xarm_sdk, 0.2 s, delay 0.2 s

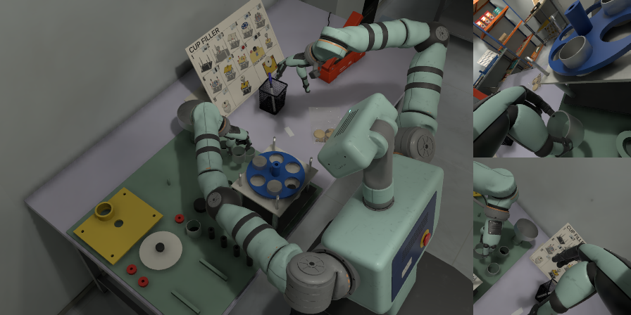R 475 -240 1096, 0 0 -100, 100 0 0, 81, tips 13 -10 103, 18 89 104, 3 90 105. L 558 -90 870, 0 0 -100, 56 83 0, 25, tips 13 -13 105, 12 -64 105, 5 -36 56. Base. Camera -29 643 1993, 40 -49 -78, -78 -62 -1
right.set_servo_cartesian([475.0, -239.8, 1095.7, -179.9, -0.1, 90.0])
right.set_gripper_position(850)
right.move_thumb(12.6, -10.3, 103.3)
right.move_index(17.8, 89.0, 104.3)
right.move_middle(3.4, 89.6, 105.3)
left.set_servo_cartesian([557.7, -90.4, 869.6, -179.9, 0.1, 146.0])
left.set_gripper_position(260)
left.move_thumb(12.9, -12.8, 104.6)
left.move_index(12.2, -63.8, 105.0)
left.move_middle(5.5, -36.3, 55.6)
base.move(0.0, 0.0, 0.0)

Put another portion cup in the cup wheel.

right.set_servo_cartesian([474.9, -239.7, 1095.7, -179.8, -0.1, 90.0])
left.set_servo_cartesian([521.0, -99.3, 957.0, -180.0, -0.1, 132.1])
left.set_gripper_position(106)
left.move_thumb(13.7, -24.3, 103.3)
left.move_index(14.2, -52.8, 103.0)
left.move_middle(5.5, -36.8, 53.6)
